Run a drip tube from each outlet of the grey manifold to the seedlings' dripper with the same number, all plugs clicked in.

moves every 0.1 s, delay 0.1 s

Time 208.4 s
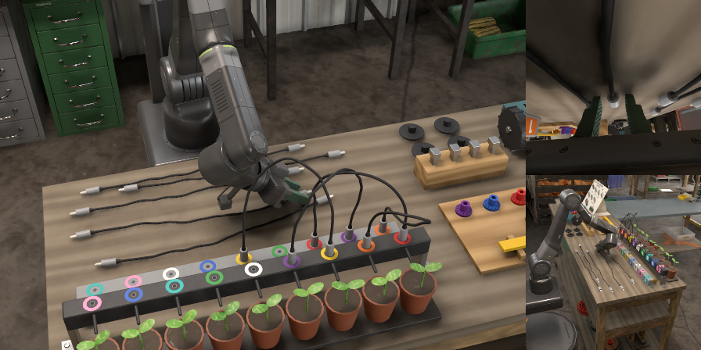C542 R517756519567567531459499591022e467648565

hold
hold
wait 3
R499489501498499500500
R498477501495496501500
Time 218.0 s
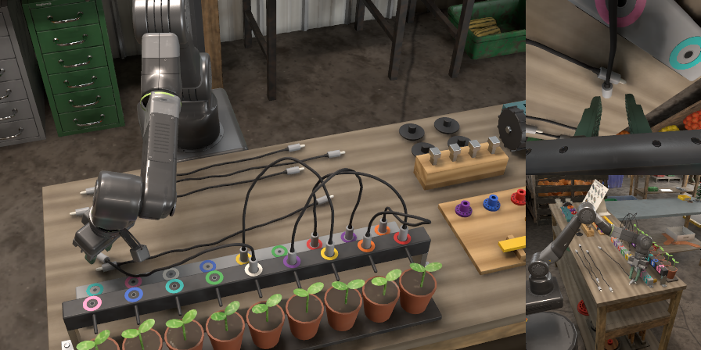C542 R417751474469592525437500422030e450661543

R500513501
R501510501
R501506501
R500503501
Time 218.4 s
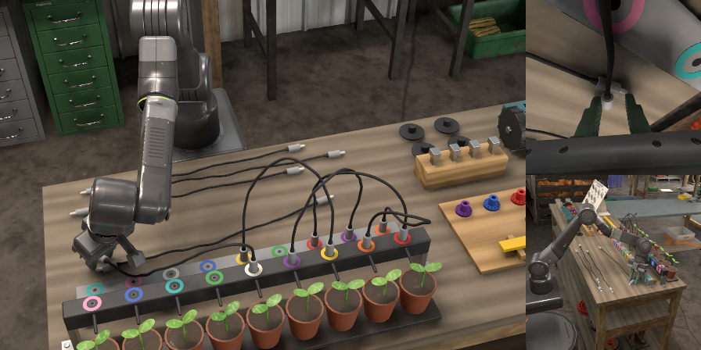C542 R417756474471593524436500423030e450662542

hold
hold
R500499501500500500470
hold
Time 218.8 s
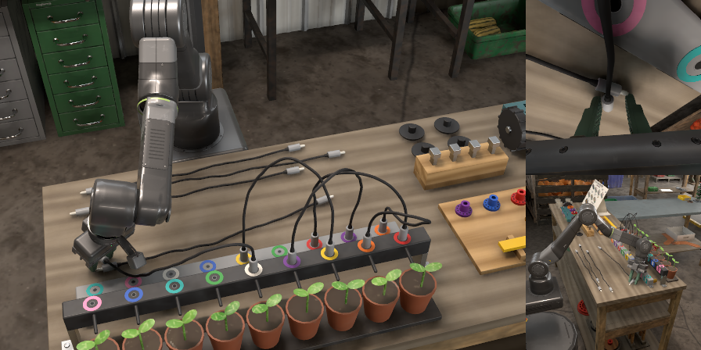C542 R416756474471593524436500423030e450662542

hold
hold
hold
hold
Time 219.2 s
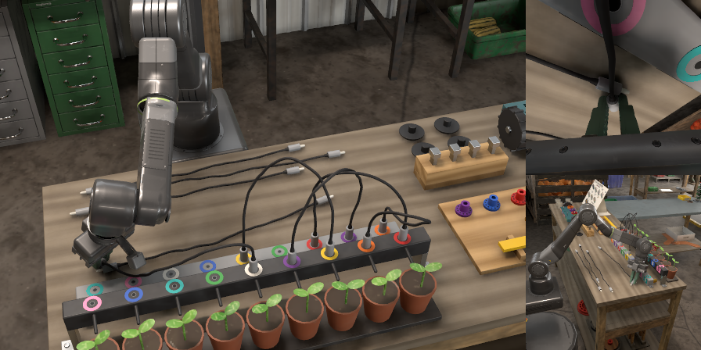C542 R416756474471593524436500423013e450662541

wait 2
R501489501499500499500
R502478501497500497500
R510469498493499490500
R519466493489498484500
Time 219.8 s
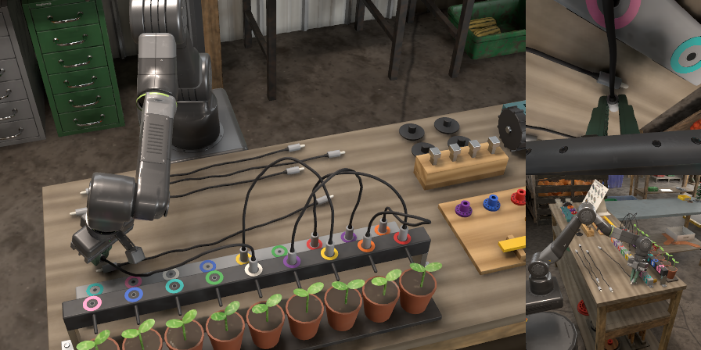C542 R417751474474594521436500423012e449658546

R526473489485497480500
R532483487483497477500
R534488486483497476500
R533488486483496477500
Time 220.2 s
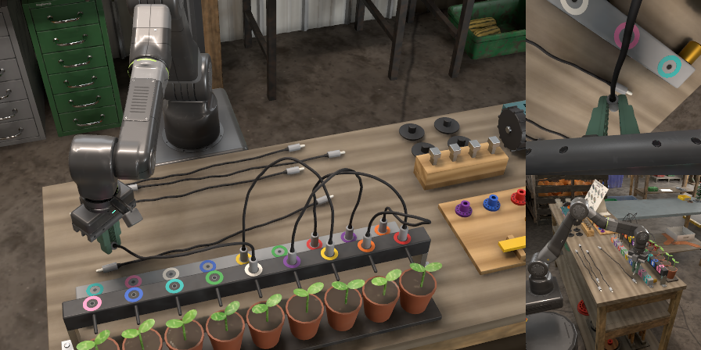C542 R429741469504600499440502420012e447652556

R533489486483496477500
R533489486483497476500
R533489487483497476500
R532491488483497476500
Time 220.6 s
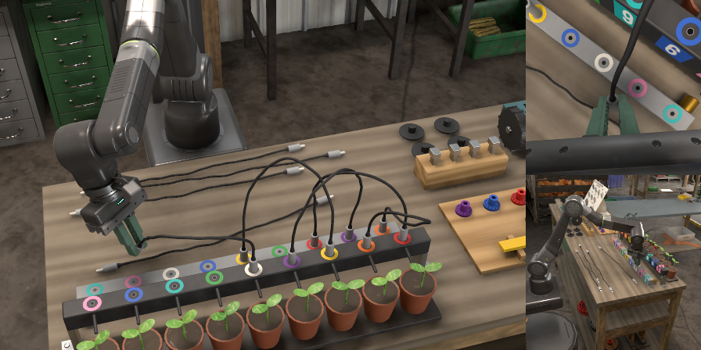C542 R443736463538589477445502416012e444649560

R528499489484497478500
R522508491486497481500
R513512495491498487500
R505512499496499493500
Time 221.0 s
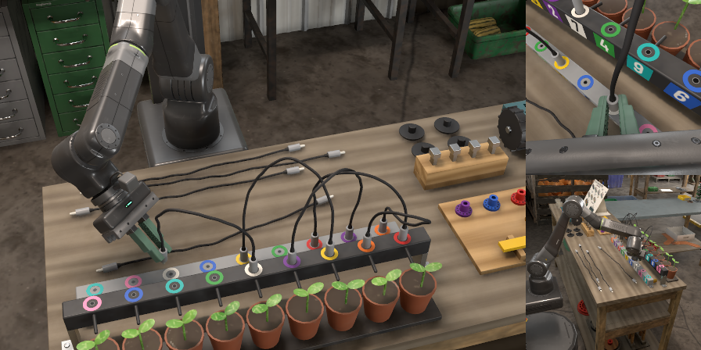C542 R454737458564567462449500414012e440650558

R501508502
R500503502499500500500
hold
R501499501
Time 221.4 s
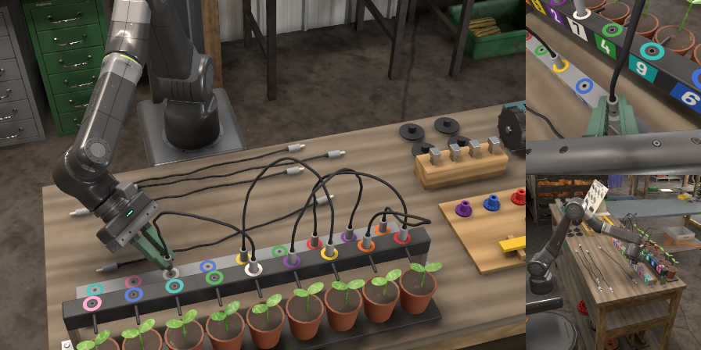C542 R454740458566564461450500414012e440651557

R501499501
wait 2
R501502501
R502505502
R501505502
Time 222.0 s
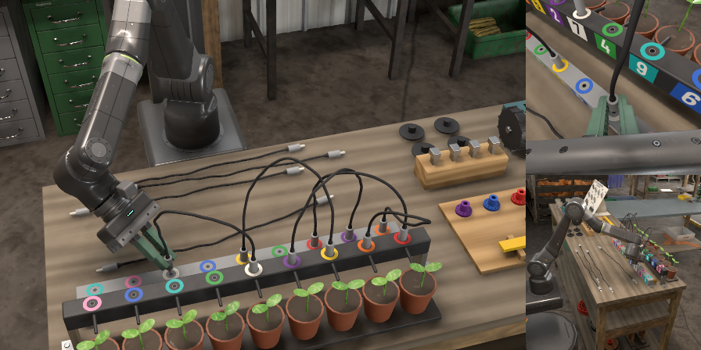C542 R455740458566564461450500414012e440651557

R501505501
R500506501
R501509501
R501513501501500501500
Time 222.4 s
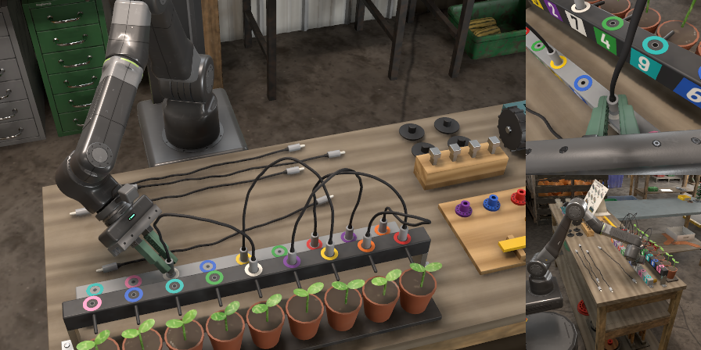C542 R455743458566564461450499414012e439652556

R501518501
R501520501502500502500
R501523501
hold
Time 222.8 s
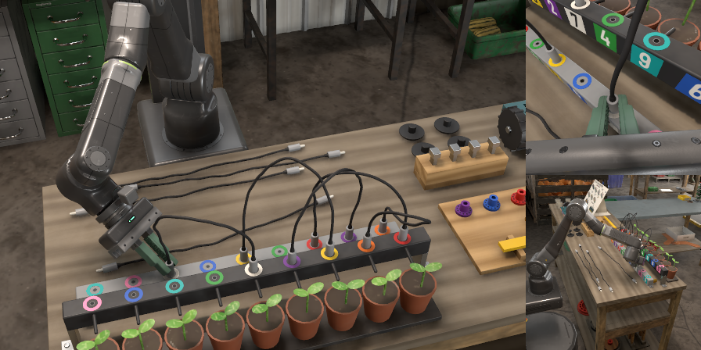C542 R455745458566563460449499414013e439653554

R501517501
R501509501503500502500
R501500501502500501500
R501498501
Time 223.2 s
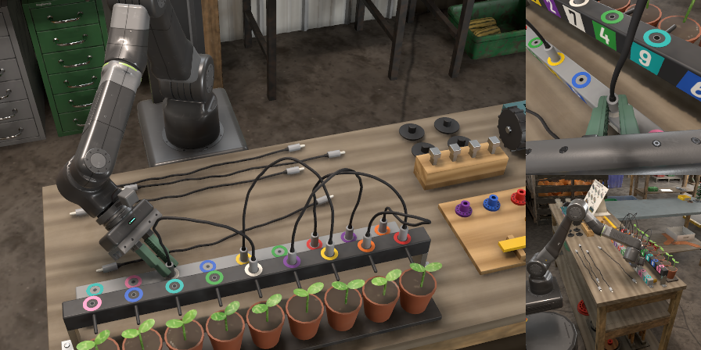C542 R455745458567563460449500414012e439653554

hold
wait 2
R501497501500500500518
hold
hold
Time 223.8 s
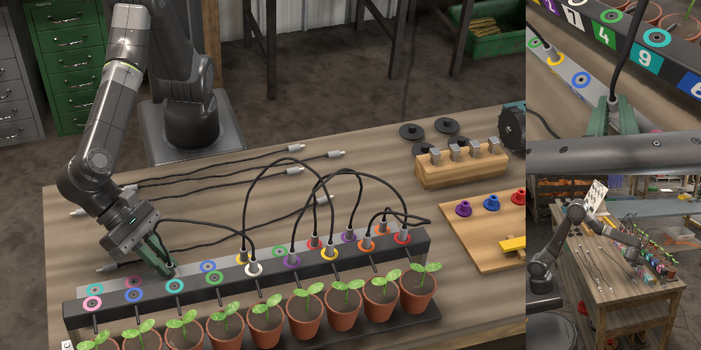C542 R455745458566565461449500414012e439653555

hold
hold
hold
R499500502
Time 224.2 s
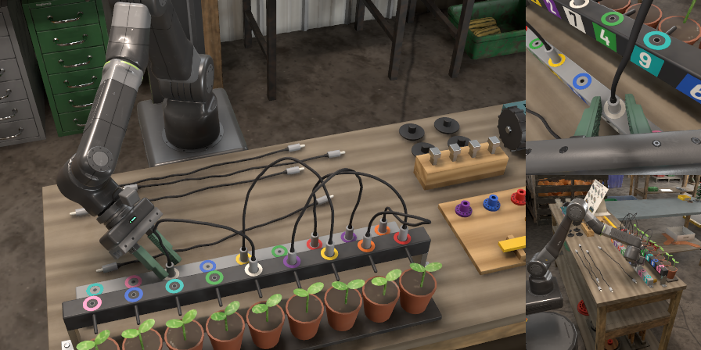C542 R455744458566564461449500414030e439652555

R493494506500499502500
R486486510500498505500
R479483512501495514500
R476485513502492522500
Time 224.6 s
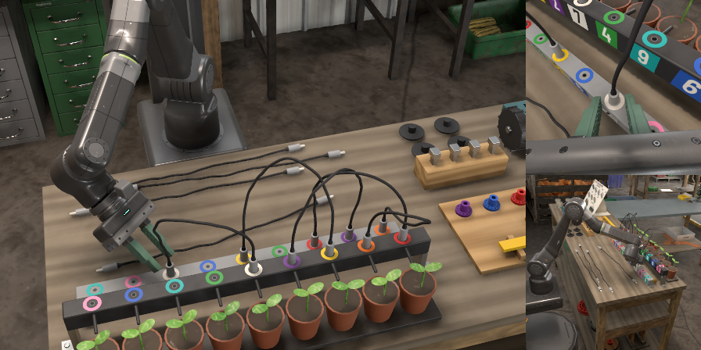C542 R449740461561571464453496412030e440650559

R479491510503490527500
R483497506503489529500
R485501504503489530500
R485502505503489530500
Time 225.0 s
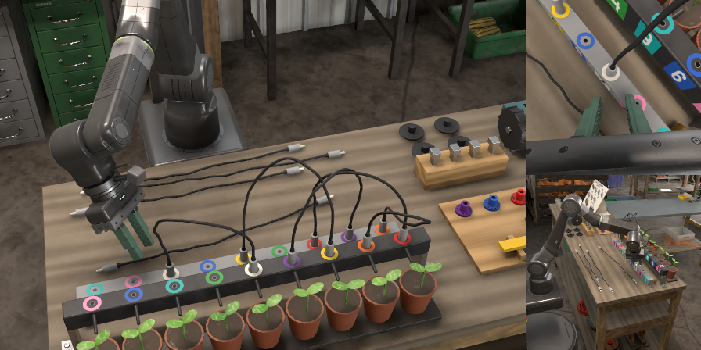C542 R441738464532591474472483406030e445648562

R486502506503489530500
R485502505503490530500
R485502505503490530500
R485502506503489529500
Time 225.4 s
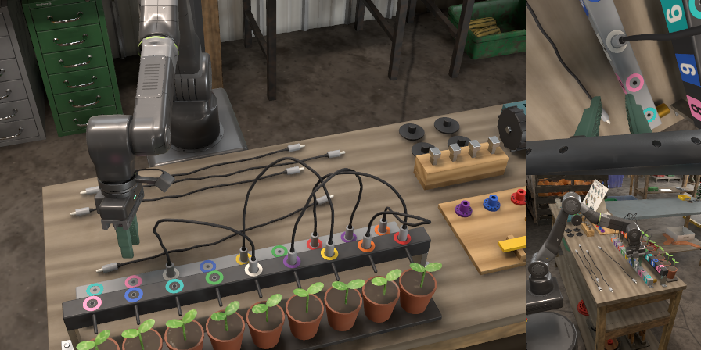C542 R434739466494598480495480402030e451647563

R485502506503489529500
R484502505503489529500
R484503505503490530500
R484504505502490529500
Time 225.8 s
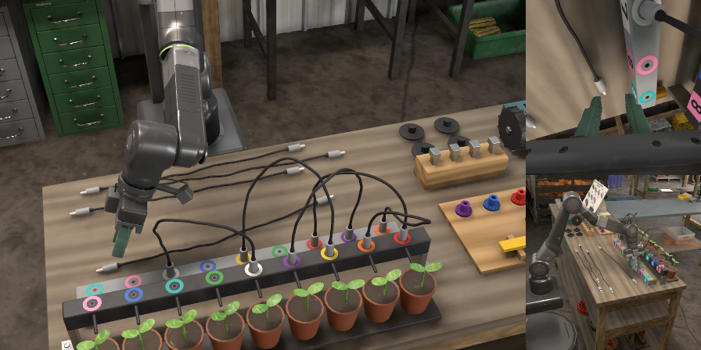C542 R427740468456588480519487403030e456648562

R485510506502490528500
R487516505502491525500
R492519502502494517500
R497516501501496508500
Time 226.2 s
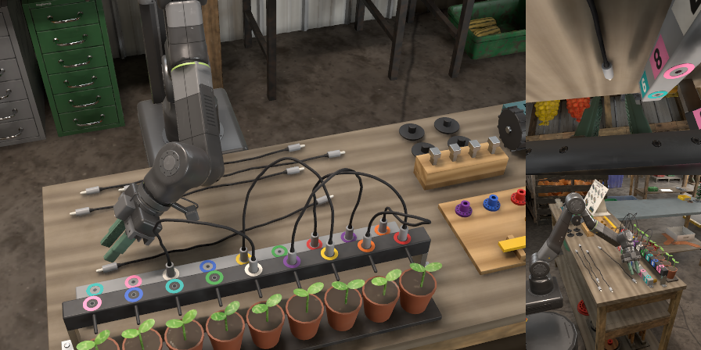C542 R422746469432569475533499406030e459651556

R499509501
hold
hold
hold
R500504501
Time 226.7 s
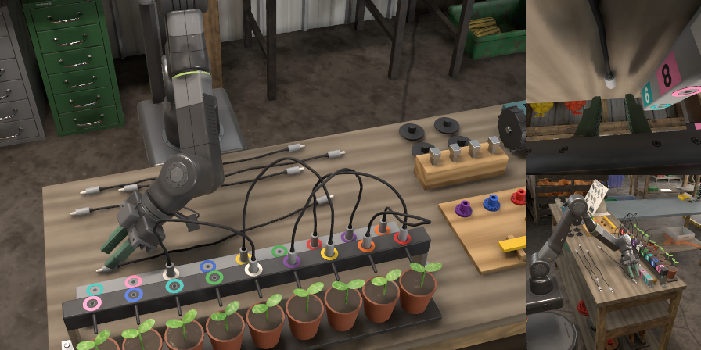C542 R422749469431567474535500406030e459652555

R500510502
R499514502500501501500
R499514502
R500512502
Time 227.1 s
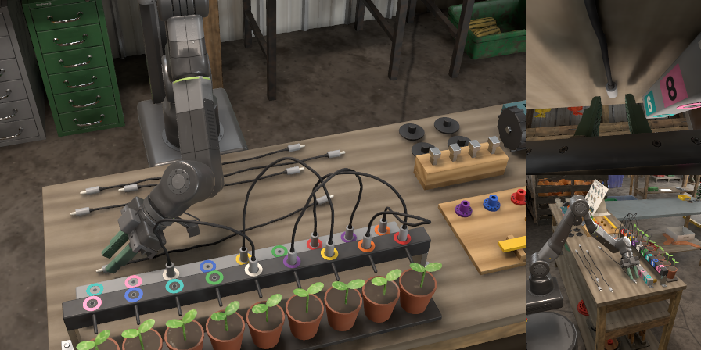C542 R422753470430567475534500406030e460654553

R500507501
hold
hold
R500499501500500500470
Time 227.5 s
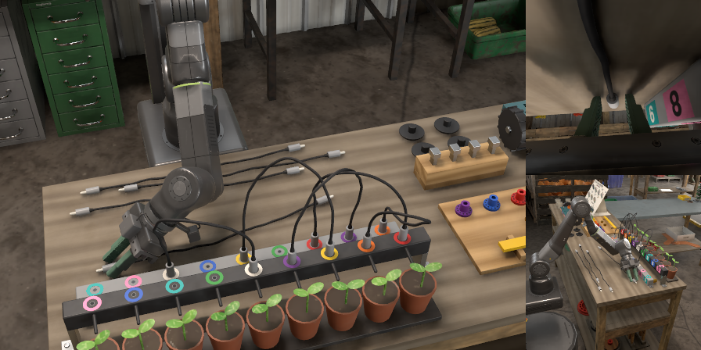C542 R422756470430567475534500406030e460655551

hold
hold
hold
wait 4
R500489501499501498500
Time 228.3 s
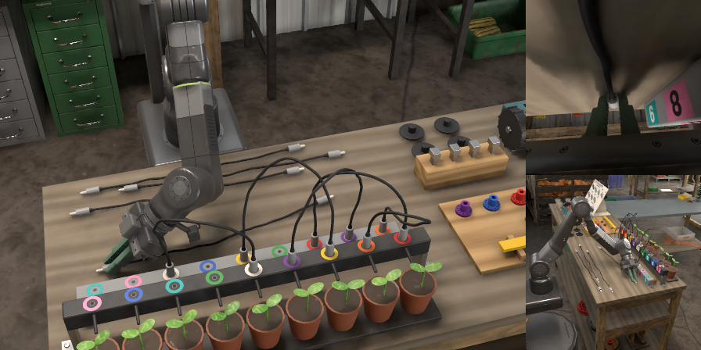C542 R422756470430567475534500406013e460655551

R501477501498503495500
R505461500495507489500
R512451499493512484500
R519448499492514480500
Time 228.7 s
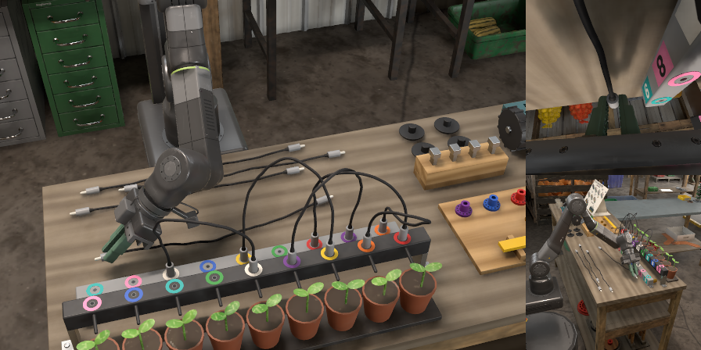C542 R423744470436573476526492404013e459651557

R523451498492515477500
R525455496491516476500
R527459496491516476500
R529464495491516476500
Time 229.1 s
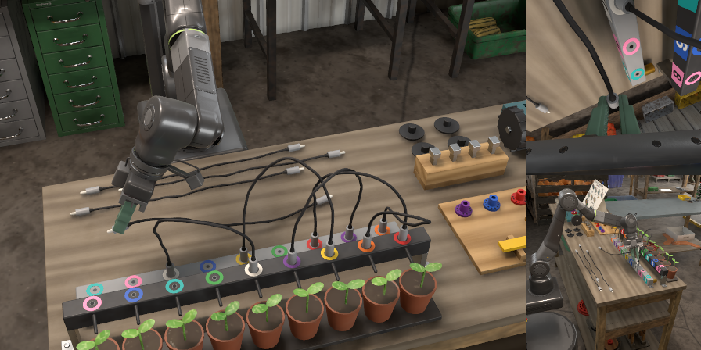C542 R435722468462590478494474404013e457645569

R530468494491516476500
R533474492491516476500
R536481491491516476500
R539490488491516476500
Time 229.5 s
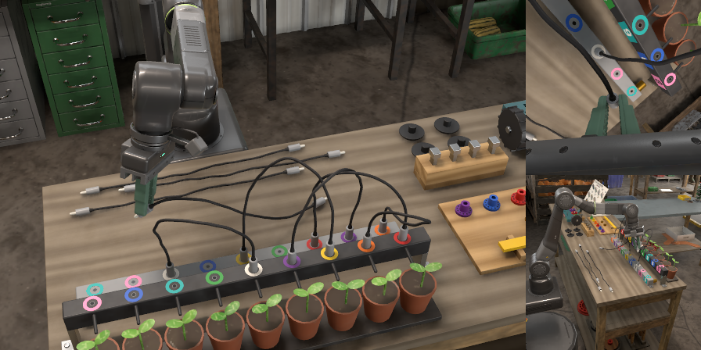C542 R449711464490595472461470413013e456643573

R541498486491516476500
R541504482491516476500
R539508478491516476500
R534511473491516476500
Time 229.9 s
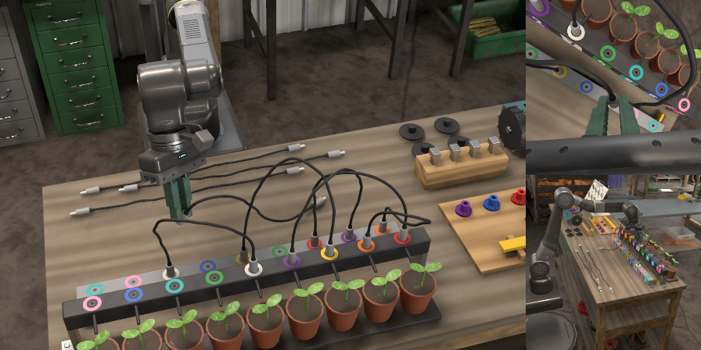C542 R465712458512591461435478427013e457643573

R528513470491516477500
R518518472491514479500
R510522478492512483500
R503521488495508489500
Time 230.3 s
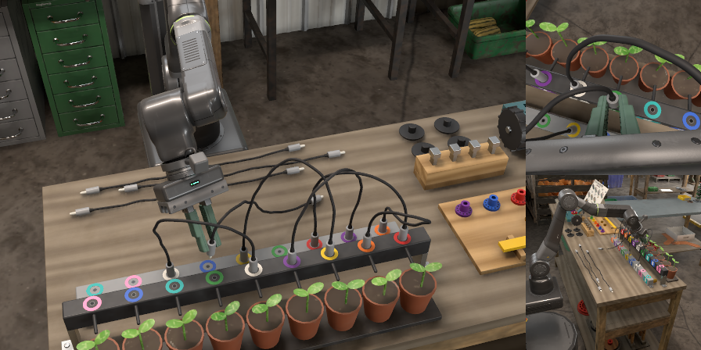C542 R476720445531578445415496447013e458646566

R500516496497504494500
R499508501
hold
R500500501500500500500
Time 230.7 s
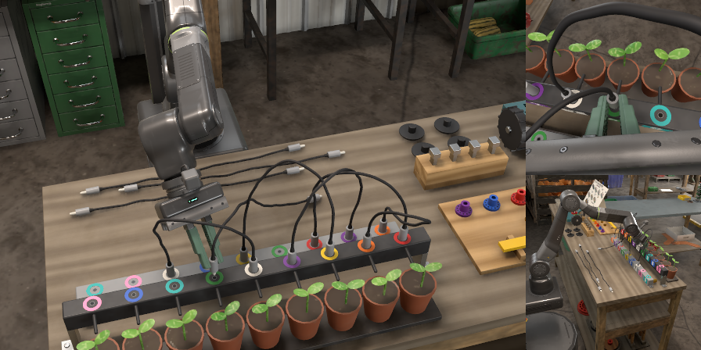C542 R476724444533574442413500450013e458646565

R500500501
hold
R500502501
R499505501500500499500
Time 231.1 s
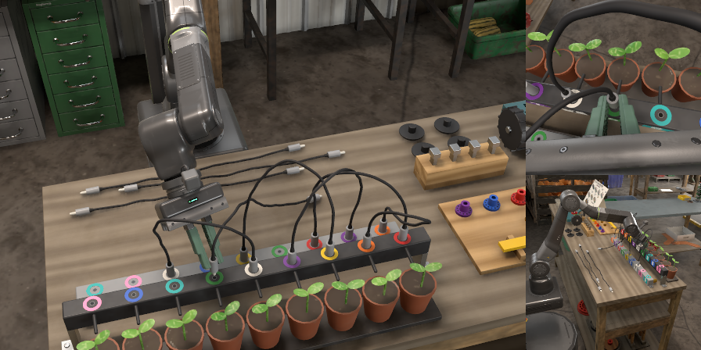C542 R476724444533574442413500450013e458647565

R499506501
R500505501
R501507501
R500509501
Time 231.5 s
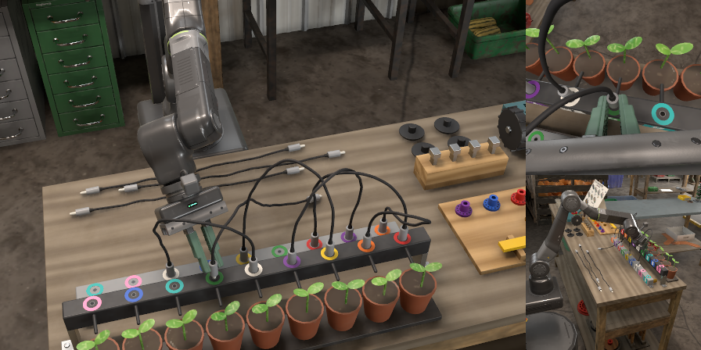C542 R476727444534574442413500450013e458647564

R500513501502500500500
R500518501503500501500
R500520501
R500523501504500502500
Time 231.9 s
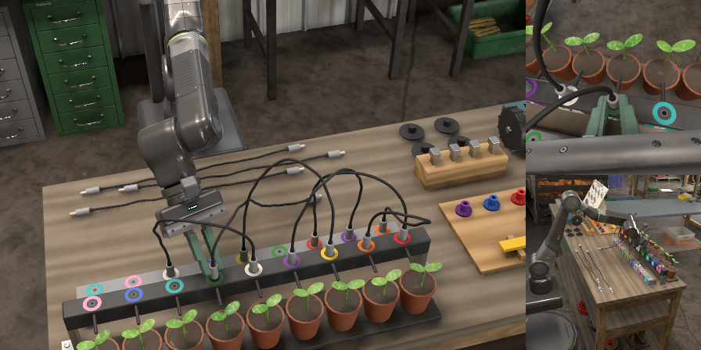C542 R476728444534572440413500450013e458647563

R500523500
R500518501
R500509501503500501500
R500500501
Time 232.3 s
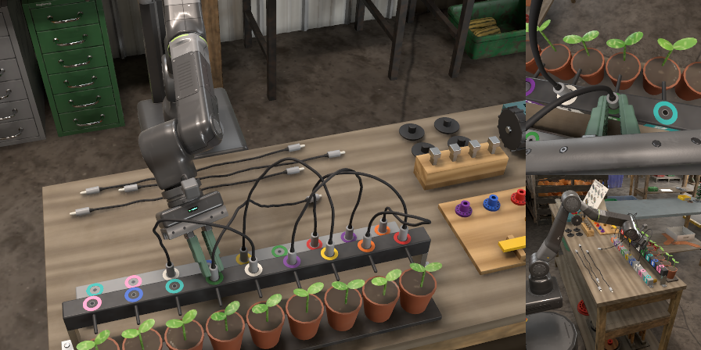C542 R476729444534573441413500451013e458647563

R500498501502500500500
hold
hold
hold
hold
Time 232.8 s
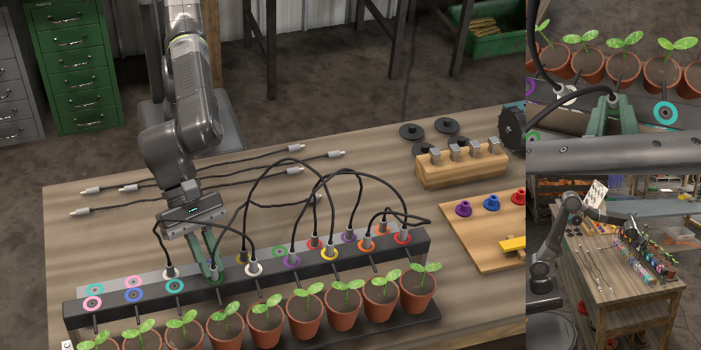C542 R476729444534574442413501451013e458648563

R500498501500500500517
hold
hold
hold
R498496505501501500500
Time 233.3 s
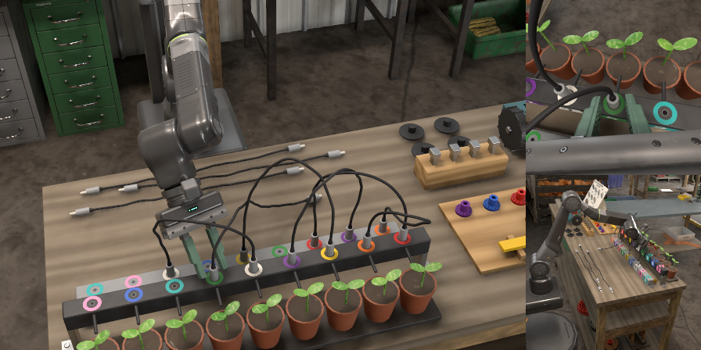C542 R476729444534574442413501451030e458647563

R494489512502502500500
R487476521505505499500
R480462528509508498500
R476450530512511497500
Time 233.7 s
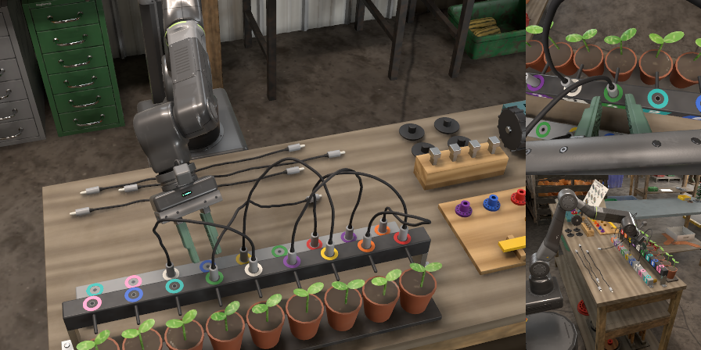C542 R471719451531578446410506457030e456643572

R476445528514513497500
R478444529516514497500
R480445533518516496500
R486453540521518495500
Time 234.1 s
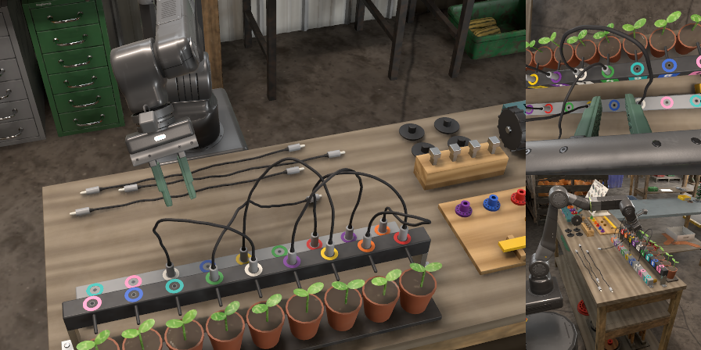C542 R461696464525588459404518480030e453640581

R496465546523520495500
R509485549523520496500
R522508550522519496500
R533527547520518496500
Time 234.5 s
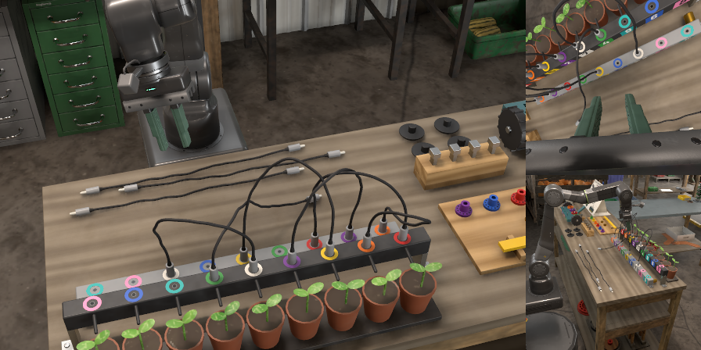C542 R463689484522596482404525515030e453638588

R539538541518516496500
R542542536516514496500
R544542532515513496500
R546541528515513496500
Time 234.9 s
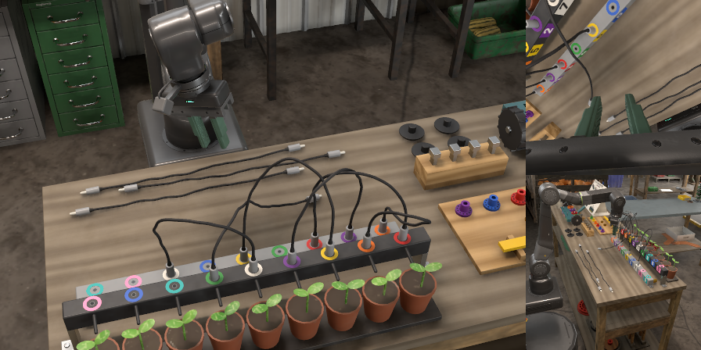C542 R481706500525597500412522542030e456637592

R547541525515513496500
R549541522515513497500
R551540519514513497500
R552539517514512496500
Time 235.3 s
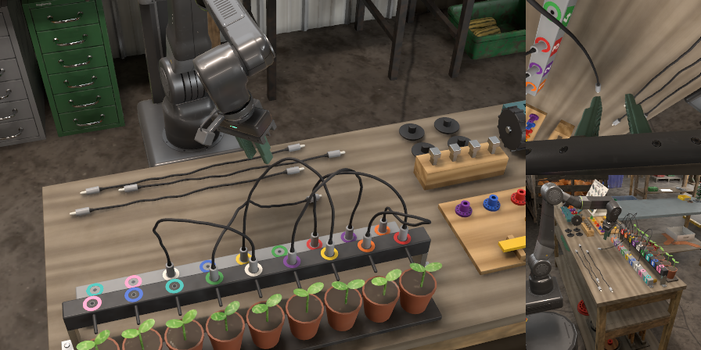C542 R502724510530594516423514563030e462639586

R553538515514512496500
R548538511513512496500
R538537508511511497500
R524532504509508497500
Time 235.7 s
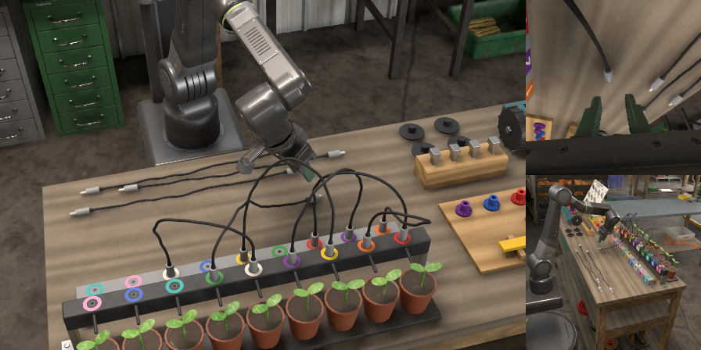C542 R522741516538588528436503577030e471644576

R511524502505505498500
R502514500502503499500
R500505501
hold
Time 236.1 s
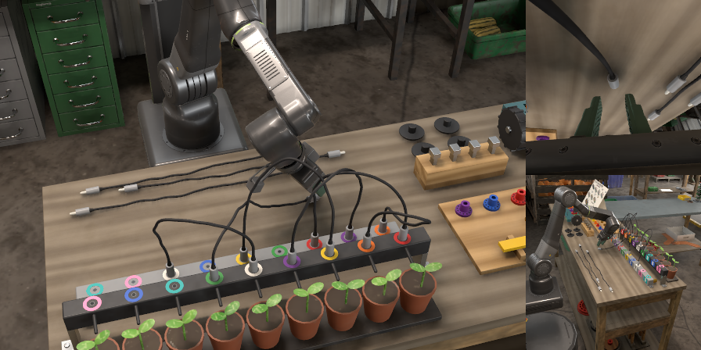C542 R525748516541586531440500580030e474646572

hold
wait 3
R498499500
hold
hold
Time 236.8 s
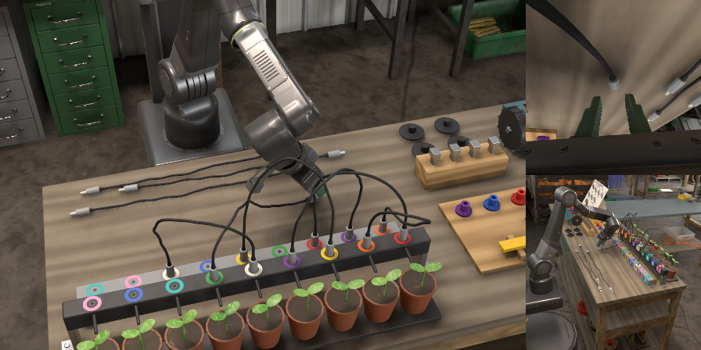C542 R524748516541586530440500580030e474646572

hold
R499505501500499499500
R498511501501498499500
R497514501501498500500
R498514501500498500500
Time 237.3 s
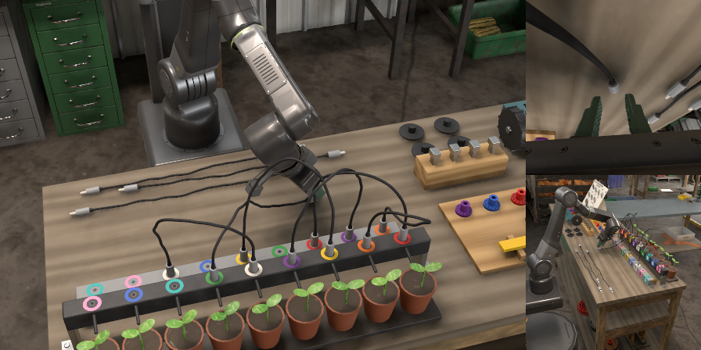C542 R524751516541586532438500579030e475647569

R498511501500498500500
R499507501
hold
hold
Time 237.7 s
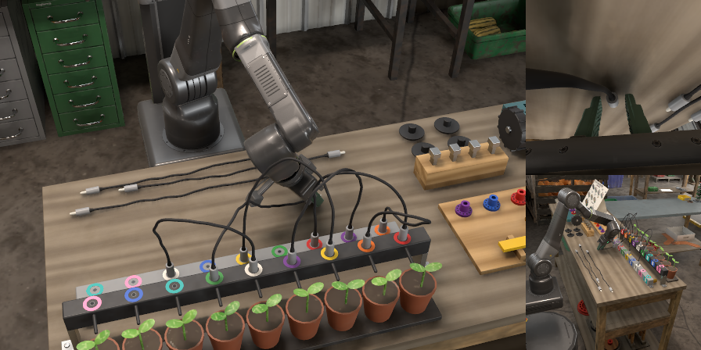C542 R524756516540586533437499578030e476649567

R499499500
R499499500500500500470
hold
hold
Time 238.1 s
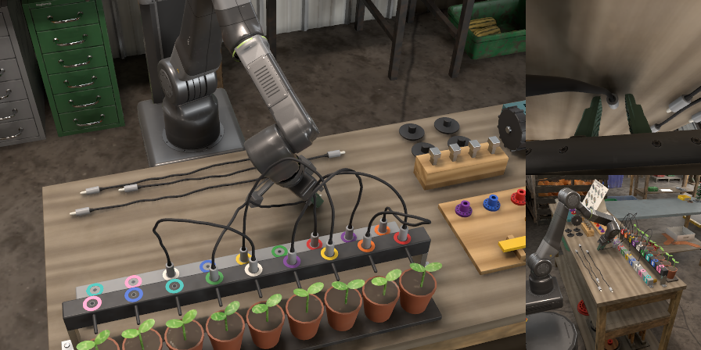C542 R524756516540586533437499578030e476649567

hold
hold
hold
hold
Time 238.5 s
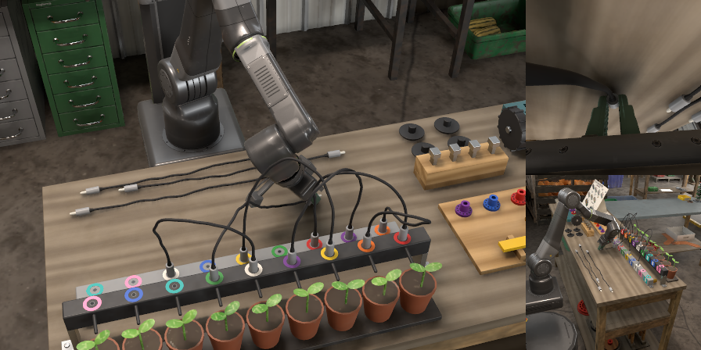C542 R524756516540586533437499578013e476649567

hold
R500489501498499501500
R499477499495498503500
R494469490489494507500
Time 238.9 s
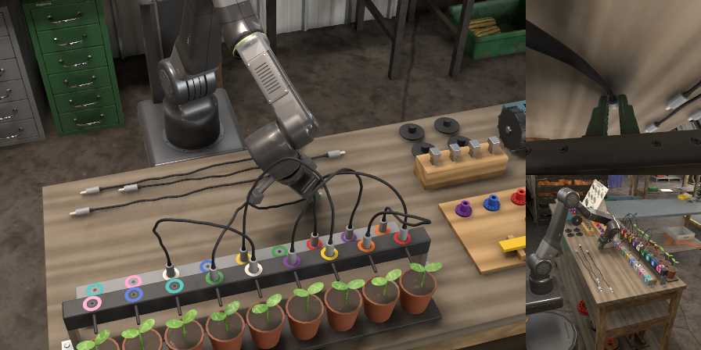C542 R524751516538587531436501577013e475647571

R490468479483491511500
R487475470479490514500
R484483465477489516500
R483488463476488516500
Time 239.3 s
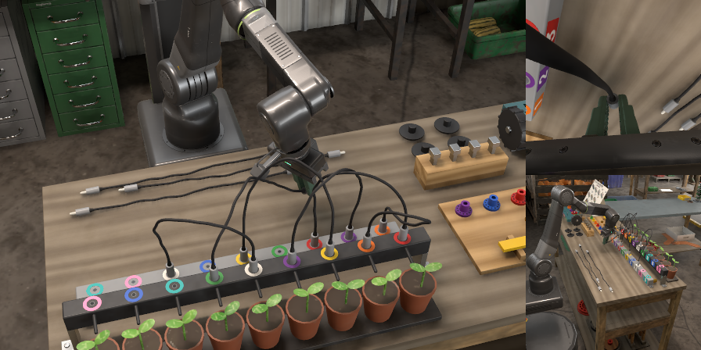C542 R519741506520597512426507567013e474645576

R483490463475488516500
R482490463475488517500
R482490463475488517500
R482491464475488516500
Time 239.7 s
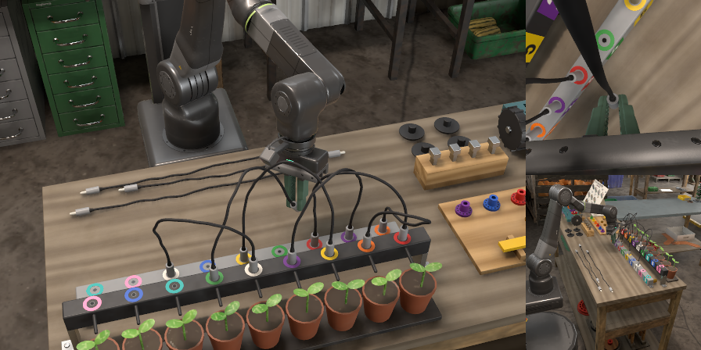C542 R511736487495596473412509547013e476644579

R483493464475488516500
R485500468476489516500
R488508475479490514500
R493513486486493509500
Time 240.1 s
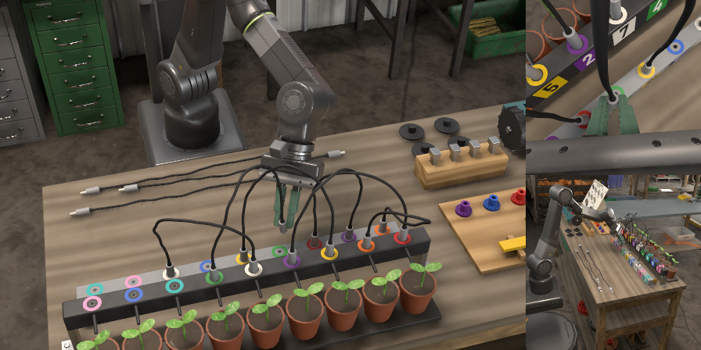C542 R506736473483579441405502530013e477645578

R497514496493496504500
R499509500
hold
hold
